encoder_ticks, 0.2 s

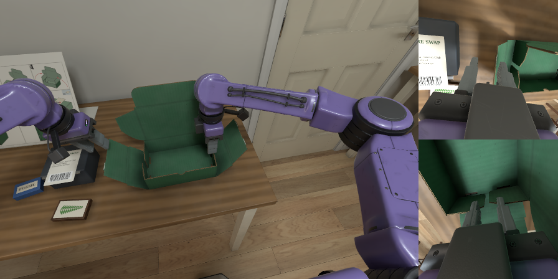R joints 96 33 85 94 -52 -106 5, 517 -103 75, 1 0 -100, 100 -1 1, 31. L joints 106 60 80 105 -57 -88 67, 539 222 131, 23 -20 -95, -9 -98 19, 36. Torso joints 656. Base. Camera 124 -16 568, 64 -13 -76, -21 -98 0
3136,2428,3015,3121,1455,843,2100,31,3253,2726,2962,3248,1403,1046,2812,36,656,0,0,2048

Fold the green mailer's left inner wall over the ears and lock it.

3125,2425,3012,3115,1446,850,2094,33,3179,2810,2969,3234,1424,1189,2711,39,655,0,0,2048
